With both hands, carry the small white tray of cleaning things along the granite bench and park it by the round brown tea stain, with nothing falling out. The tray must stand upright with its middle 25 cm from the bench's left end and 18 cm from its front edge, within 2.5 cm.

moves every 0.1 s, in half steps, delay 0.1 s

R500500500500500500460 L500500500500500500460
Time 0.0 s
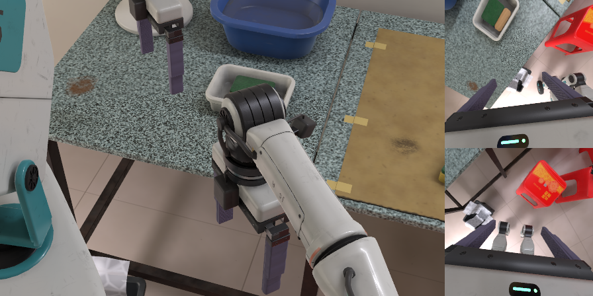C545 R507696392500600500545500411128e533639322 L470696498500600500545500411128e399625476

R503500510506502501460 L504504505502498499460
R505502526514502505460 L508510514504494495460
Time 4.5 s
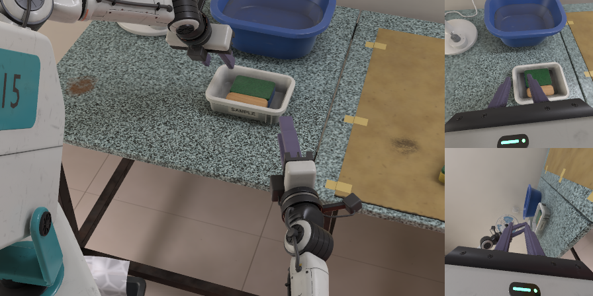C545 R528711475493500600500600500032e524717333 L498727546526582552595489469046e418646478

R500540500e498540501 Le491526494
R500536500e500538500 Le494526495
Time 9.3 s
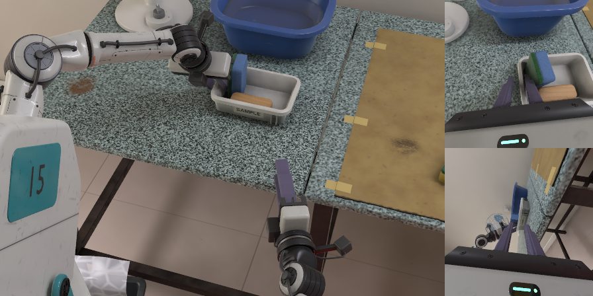C545 R528738475493500600500600500032e525746333 L498747550526581552595489470031e417675477

L506446498
R500500500 L516440495
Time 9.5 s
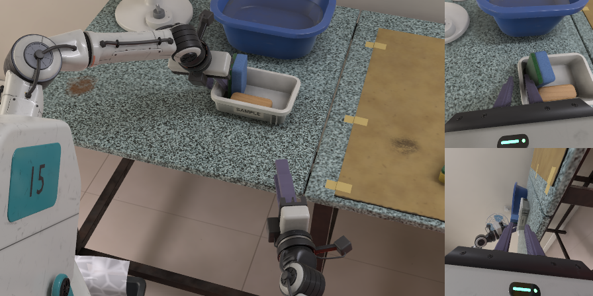C545 R528739475493500600500600500032e525746333 L498745550526582552595489470031e417675477

L522454493
L524470492
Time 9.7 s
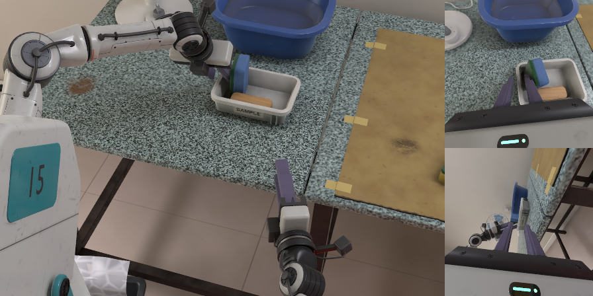C545 R528738475493500600500600500032e524746333 L499738549526581552595489470031e418673476

L524486492
L527496492
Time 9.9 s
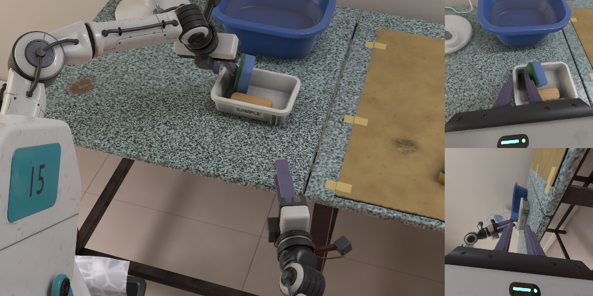C545 R528738475493500600500600500032e524746333 L502734548526581552595489470031e420672475

L527498492
L525500493
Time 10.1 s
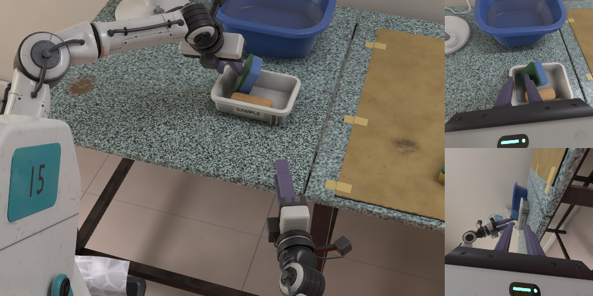C545 R528739475493500600500600500032e524746333 L506733547526582552595489470031e424672474

L522502493
L515502493
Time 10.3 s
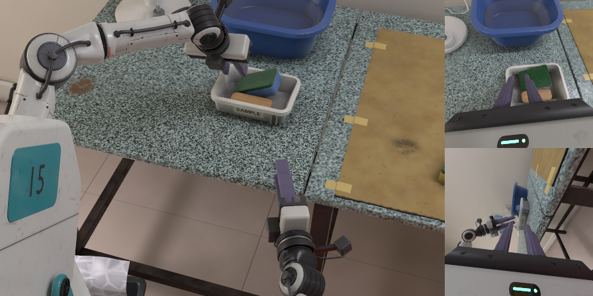C545 R528739475493500600500600500032e524746333 L508733547526582552595489470031e426672474

hold
hold
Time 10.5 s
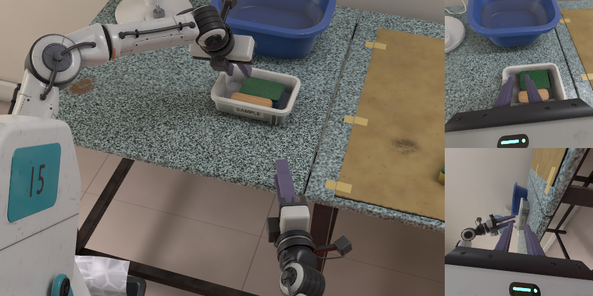C545 R528739475493500600500600500032e524746333 L510734546526581552595489470031e427672473

hold
L480500507
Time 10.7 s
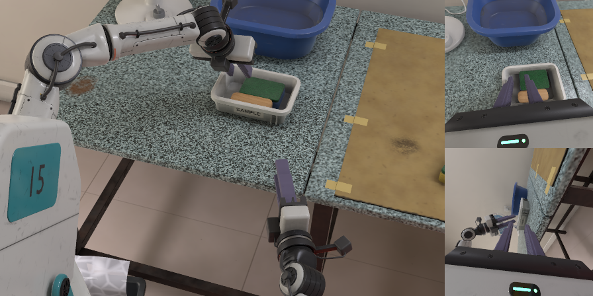C545 R528738475493500600500600500032e524746333 L510734546526581552595489470031e427672473

L462502516
L458518517
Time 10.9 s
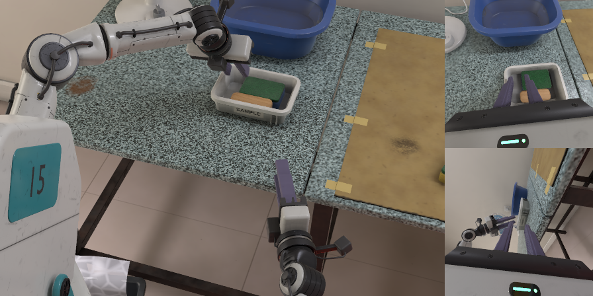C545 R528738475493500600500600500032e524746333 L505734548526581552595489470031e424672474

L467538513500502500500
L480550507
